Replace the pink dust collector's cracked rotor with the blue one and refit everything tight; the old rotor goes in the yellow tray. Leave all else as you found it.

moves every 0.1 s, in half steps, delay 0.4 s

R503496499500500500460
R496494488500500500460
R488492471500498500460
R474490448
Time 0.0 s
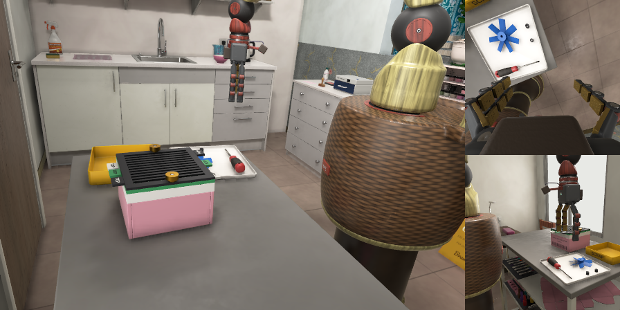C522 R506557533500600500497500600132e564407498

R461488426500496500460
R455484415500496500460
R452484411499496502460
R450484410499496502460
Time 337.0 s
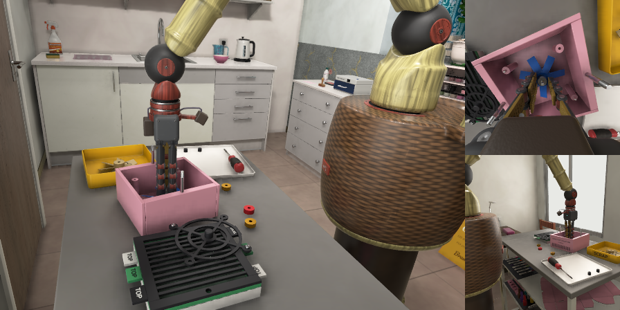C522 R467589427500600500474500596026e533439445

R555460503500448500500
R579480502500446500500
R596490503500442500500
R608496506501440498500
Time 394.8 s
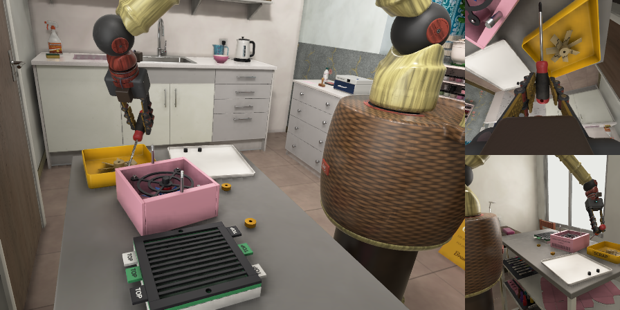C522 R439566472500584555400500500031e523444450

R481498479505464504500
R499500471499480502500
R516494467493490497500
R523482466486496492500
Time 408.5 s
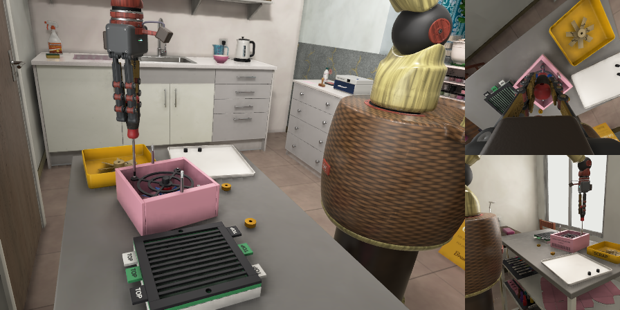C522 R447546431500600500526500597029e536423451

R505506504501622498500
R505506504500622500500
R507506505500622500500
R507506503500622500500
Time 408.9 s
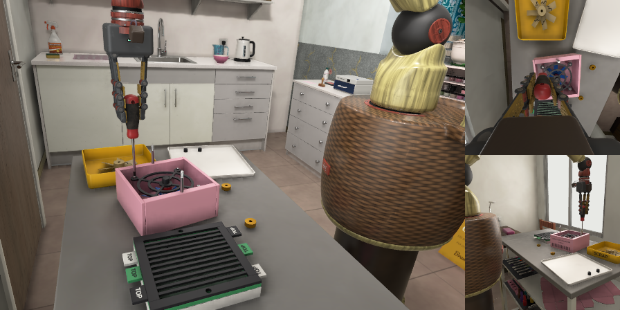C522 R447546432500600500591500540029e536423451

R506506502500622500500
R506506502501614498500
R506506502500572500500
R506506502500526500500
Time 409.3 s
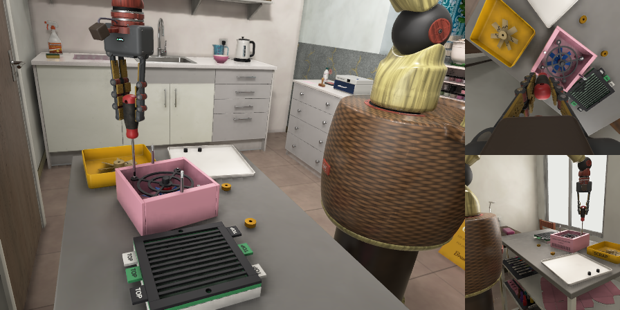C522 R448546432500600500588500453029e536423451

hold
hold
R505498504500492500500
R505492504500476500500
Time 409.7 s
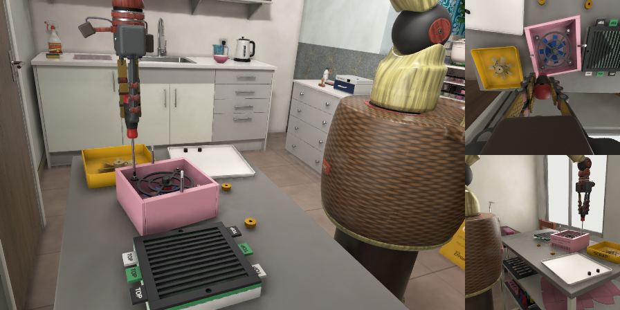C522 R448546432500600500543500410029e536422451

R504490502500440500500
R504490502502404501500
R504494502502386501500
R503496503500382500500
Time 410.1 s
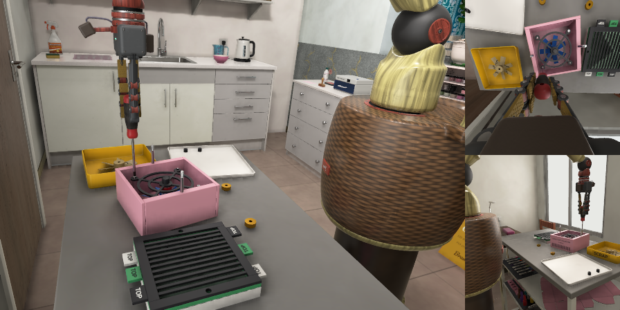C522 R448546432500600500547500412029e536422451

R501498503498382499500
R499496502497384501500
R502496501499384502500
R504496502500382500500
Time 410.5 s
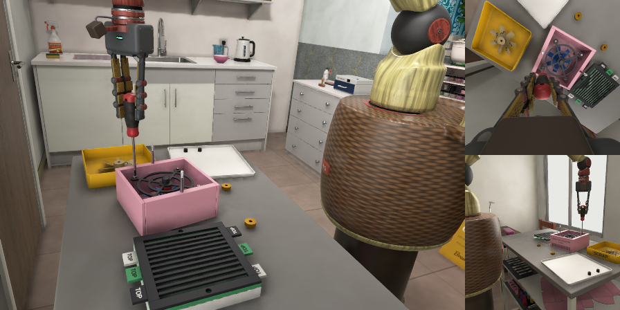C522 R448546432500600501593500464029e537422451

R504496500500382500500
R502496501499384502500
R502496501499384502500
R504496502500382500500
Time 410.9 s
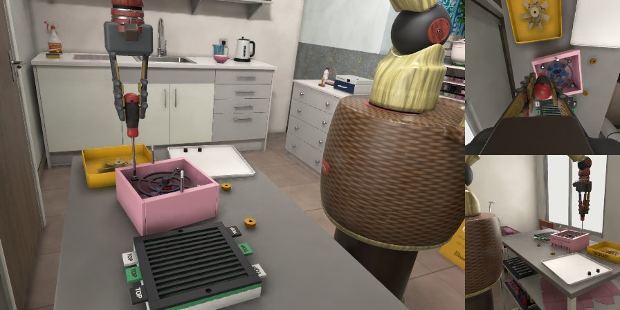C522 R448546432500600500587500549029e537422451

R504496502500382500500
R504496502500384500500
R504496502499384502500
R504496502499382502500
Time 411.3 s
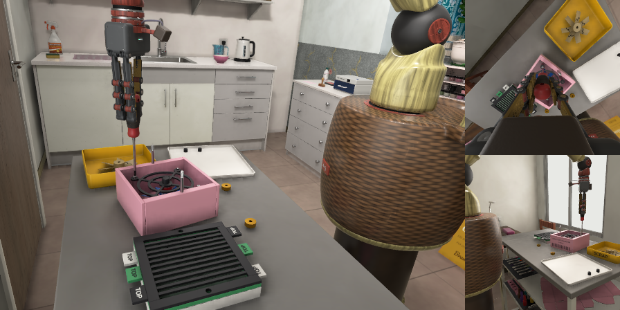C522 R448546431500600500517500598029e537422451

R503496503499382502500
R503496503500382500500
R503496503502384501500
R504496502499384502500
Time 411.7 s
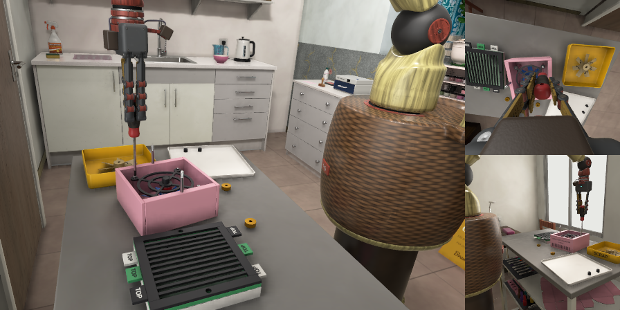C522 R448546431500600500435500576029e537422451

R504496502499382502500
R505498504499390502500
R503504503500432500500
R503510503500476500500
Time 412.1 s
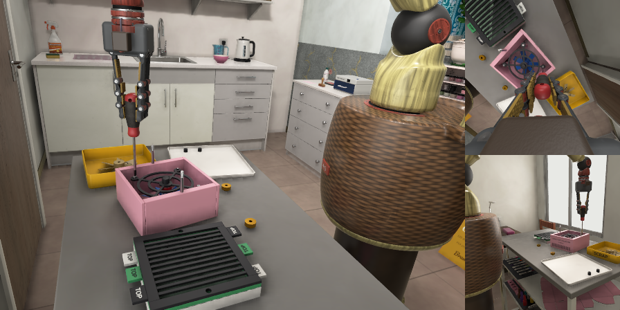C522 R448546432500600500400500498029e537422451

R503508503
hold
hold
R504506502500550500500
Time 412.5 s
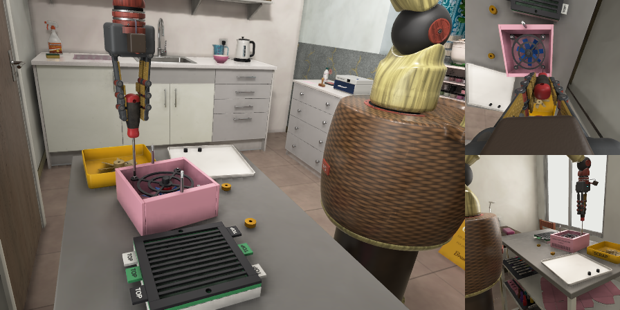C522 R448546432500600500421500439029e537422451

R504506502501600498500
R504506502501620498500
R504506502500622500500
R503506503500622500500
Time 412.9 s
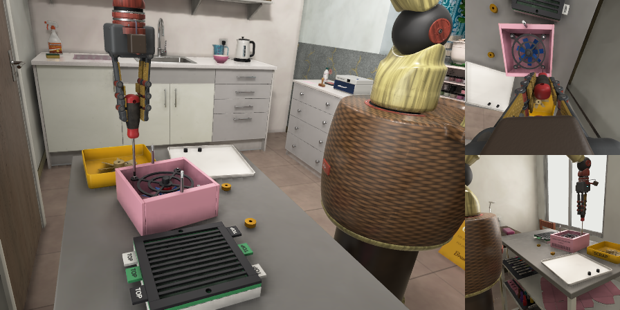C522 R448546432500600500418500442029e537423451

R503506503500622500500
R503506503500622500500
R503506503500622500500
R503506503500622500500
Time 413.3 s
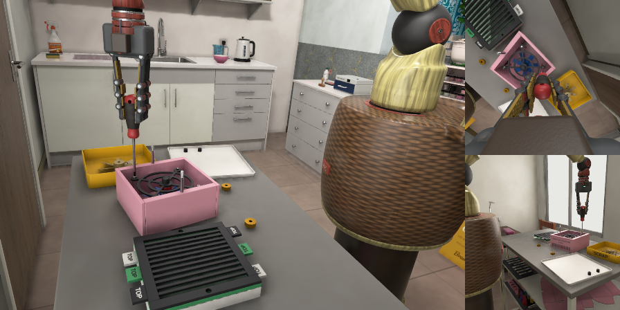C522 R448547431500600500403500526029e537423451

R503506503501620498500
R503506503500620500500
R503506503500622500500
R504506506500622500500
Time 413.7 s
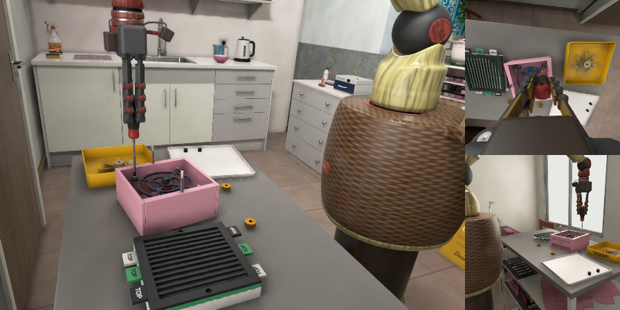C522 R448547431500600500460500592029e536423451

R504506506500622500500
R505506504500622500500
R505506504500622500500
R505506504501622498500
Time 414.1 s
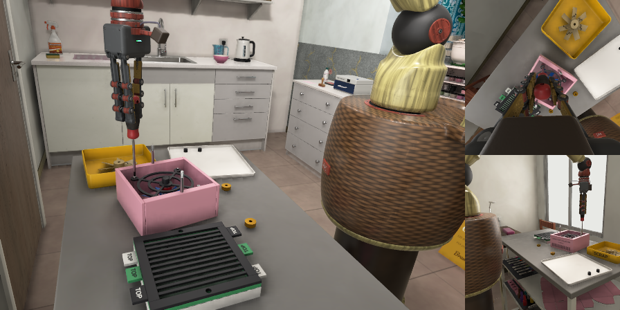C522 R447547431500600500546500589029e536423451

R505506504501622498500
R506508502500622500500
R507508503500622500500
R506508502500622500500
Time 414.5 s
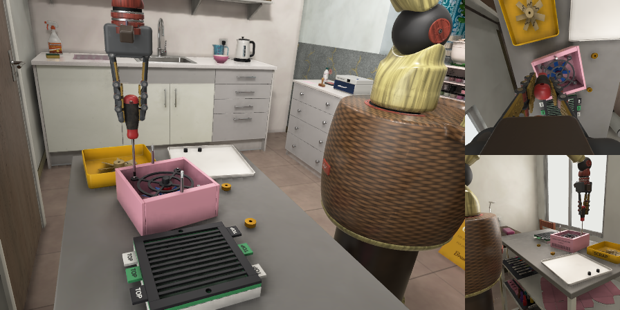C522 R447547432500600500598500519029e536423451

R506508502501612498500
R504508502501570498500
R506508502500528500500
Re484504498
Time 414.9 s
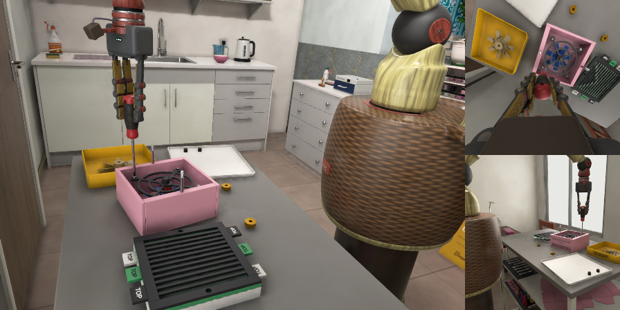C522 R448547432500600500576500435029e536423451

hold
hold
R503500503500492500500
R503492503500476500500
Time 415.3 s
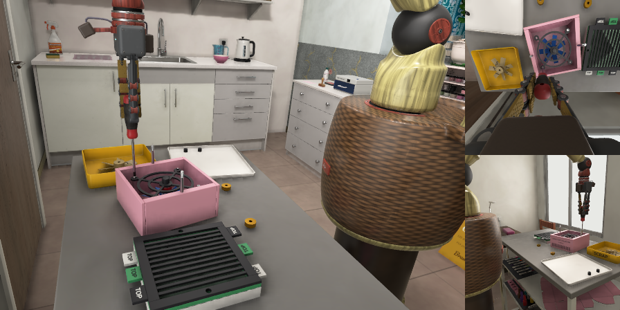C522 R448547432500600500542500409029e536423451

R503492503500438500500
R504492502500402500500
R504492502499386502500
R504492502499384502500
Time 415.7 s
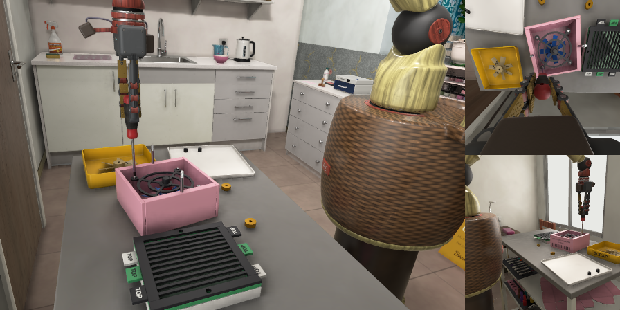C522 R448547432500600500547500411029e536422451

R501494503500384500500
R501496503500382500500
R500498500500382500500
R502498501499384502500
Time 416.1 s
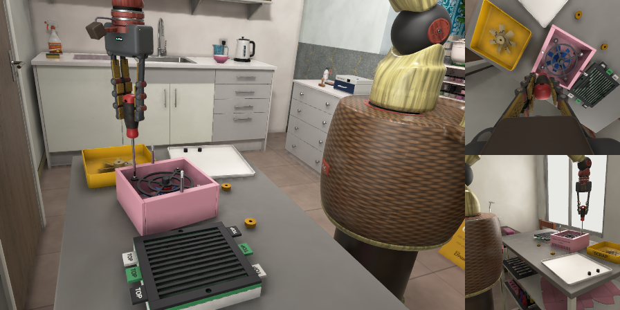C522 R448546432500600500593500464029e537422451

R504496502499384502500
R504496502499382502500
R504496502500382500500
R502496501500384500500
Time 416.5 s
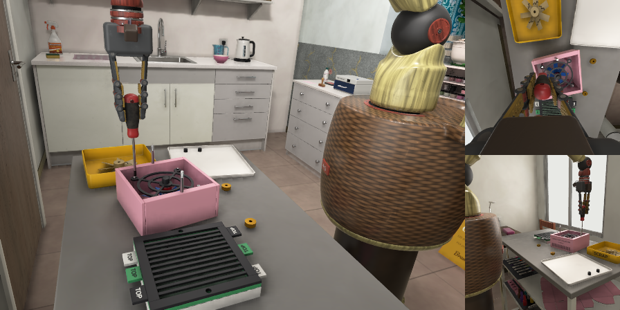C522 R447546432500600500587500549029e536422451

R502496501500384500500
R504496502500382500500
R506496502499382502500
R506496502499382502500
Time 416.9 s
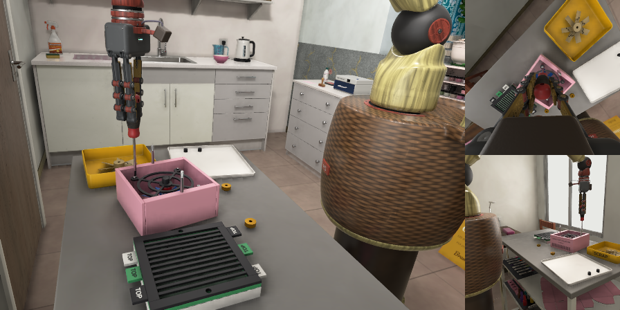C522 R448546431500600500517500598029e537422451

R506496502499384502500
R503496503500384500500
R503496503500382500500
R503498503499382502500
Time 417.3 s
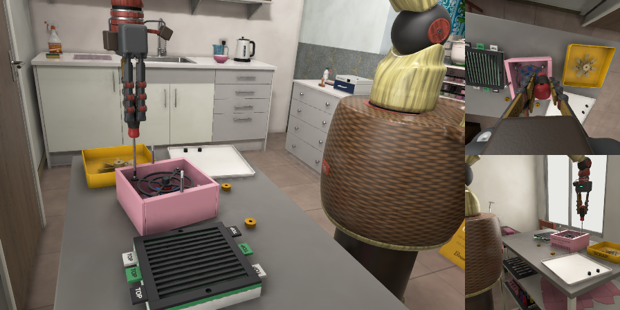C522 R448546431500600500435500576029e537422451

R503498503499384502500
R503496503499392502500
R504502502500432500500
R504510502500474500500
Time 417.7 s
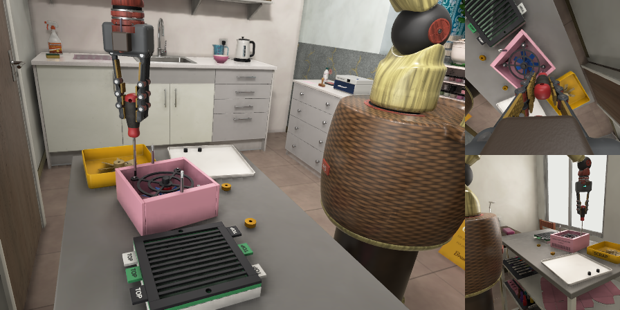C522 R448546431501600500400501498029e537422451

hold
R503508503
hold
R503508503500502500500
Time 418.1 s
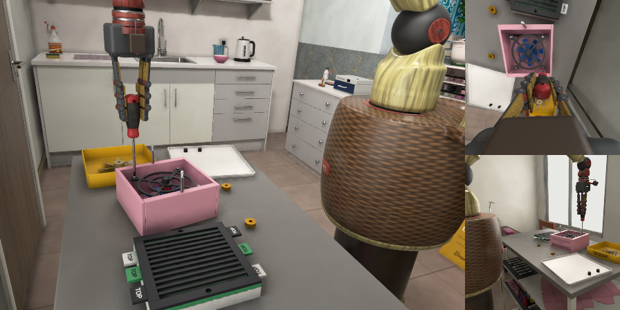C522 R448547432500600500420500440029e537422451

hold
R506508502500510500500
R506508502500550500500
R504508502500594500500
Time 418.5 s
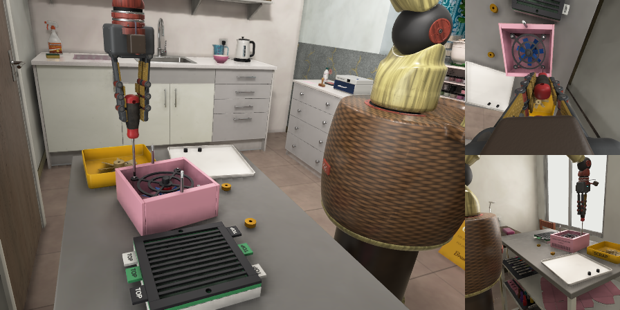C522 R448547432500600500421500439029e536423451

R504508502500616500500
R504508502500622500500
R504508502500622500500
R503508503500622500500
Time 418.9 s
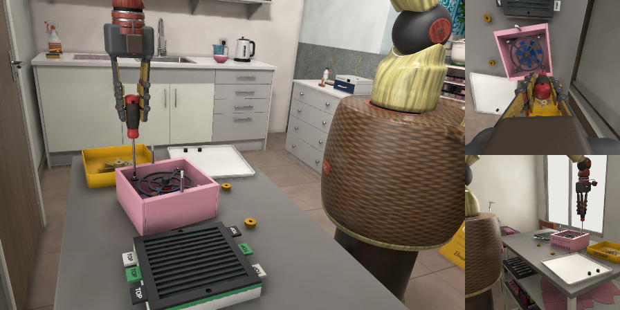C522 R448547431500600500408500460029e536423451

R503508503500622500500
R503508503500622500500
R503508503500622500500
R503508503500622500500
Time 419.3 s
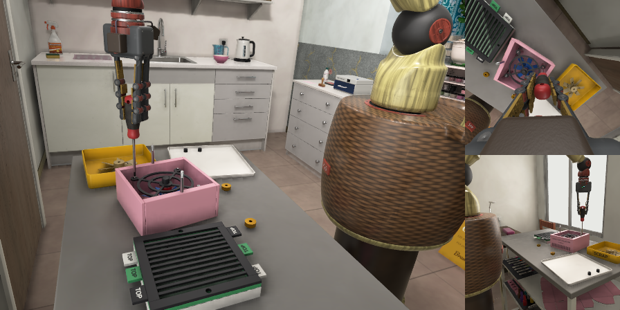C522 R448547431500600500411500546029e536423451

R505508504500622500500
R505508504500622500500
R505508504500622500500
R505508504500622500500
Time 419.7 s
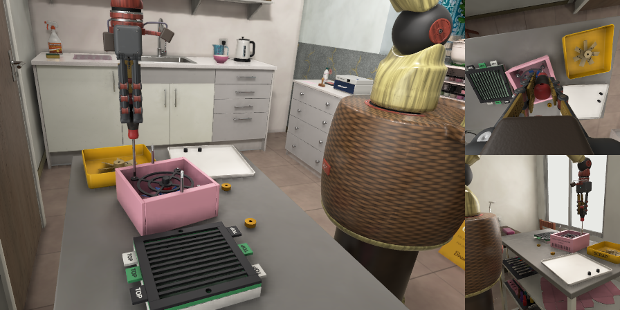C522 R447547431500600500481500598029e536423451

R505508504500622500500
R505508504500620500500
R505508504500620500500
R505508504500622500500
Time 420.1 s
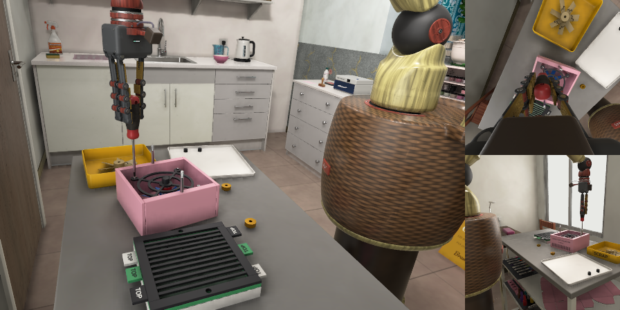C522 R447547431500600500565500576029e536423451

R505508504500622500500
R505508504500622500500
R506508502500622500500
R506508502500614500500
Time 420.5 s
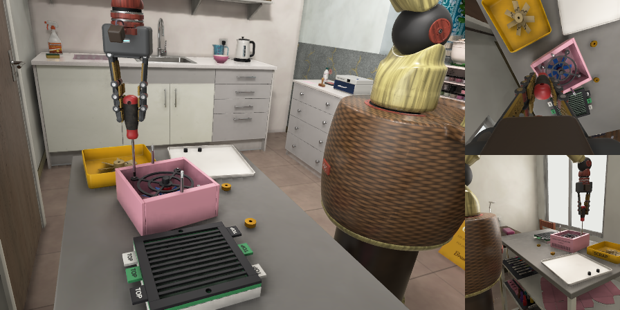C522 R447547432500600500600500497029e536423451

R506508502500572500500
R506508502500528500500
Re484506498
hold
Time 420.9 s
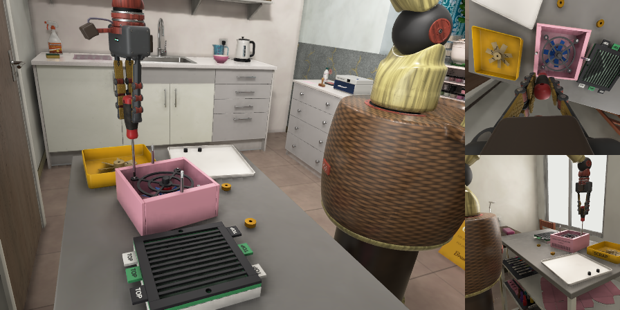C522 R448547432500600500560500420029e536423451

hold
R505500504500492500500
R503494503500476500500
R503492503500438500500
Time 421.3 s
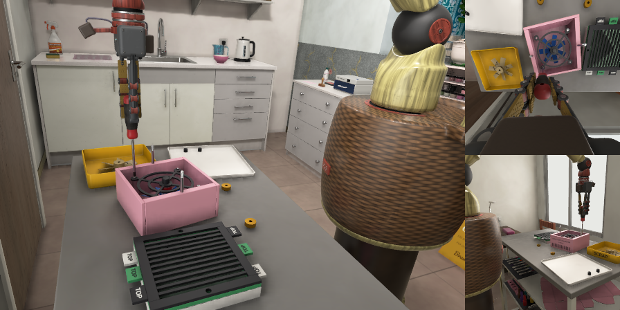C522 R448547432500600500542500409029e536423451

R504492502500402500500
R504494502501386503500
R504494502499384502500
R501494503500384500500
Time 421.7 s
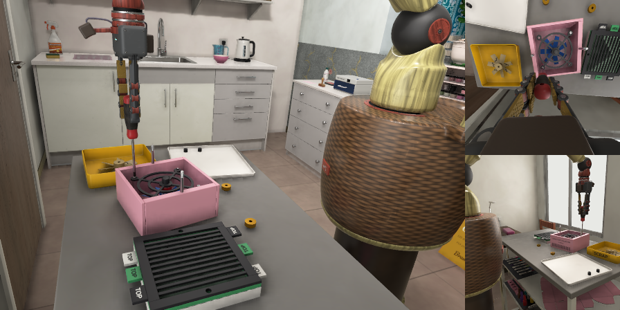C522 R448547432500600500555500416029e536422451

R501496503500382500500
R500498500500382500500
R502496501500384500500
R502496501500384500500
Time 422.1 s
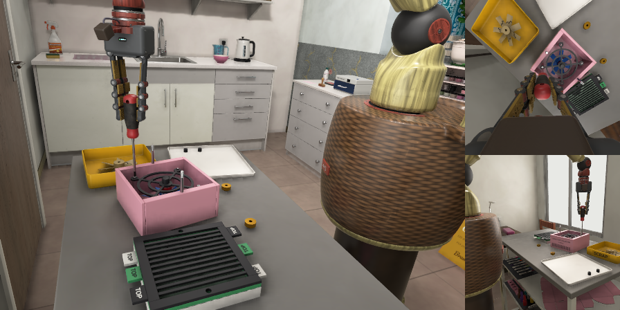C522 R448546432500600500599500485029e537422451

R504496502499382502500
R504496502499382502500
R504496502500384500500
R504496502500384500500
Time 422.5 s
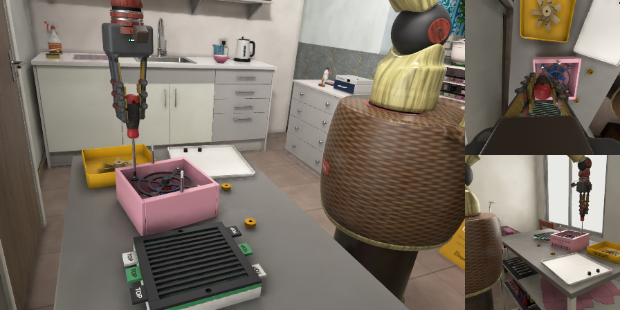C522 R447546432500600500574500567029e536422451

R502496501500382500500
R504496502500382500500
R504496502499382502500
R506496502499384502500
